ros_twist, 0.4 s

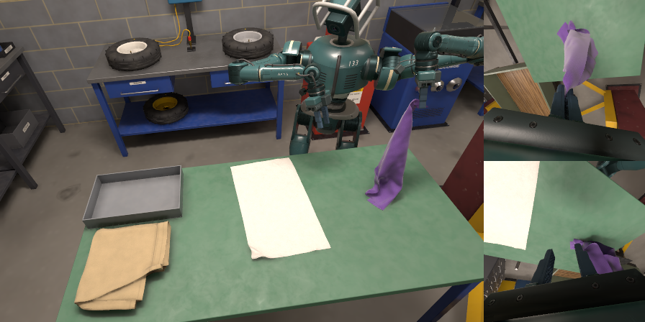R 371 -20 1082, 26 34 -90, -88 47 -8, 37. L 368 303 1211, 29 20 -94, -95 10 -28, 3. Base. Camera 1408 -26 1823, -69 -24 -69, -28 96 -5

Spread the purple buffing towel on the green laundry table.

right_twist: {linear: {x: -0.031, y: -0.017, z: -0.012}, angular: {x: 0.00, y: 0.00, z: 0.00}}
right_gripper: {position: 0.037}
left_twist: {linear: {x: -0.090, y: -0.072, z: 0.020}, angular: {x: 0.04, y: -0.07, z: 0.00}}
left_gripper: {position: 0.001}
cmd_vel: {linear: {x: 0.000, y: 0.000}, angular: {z: 0.000}}
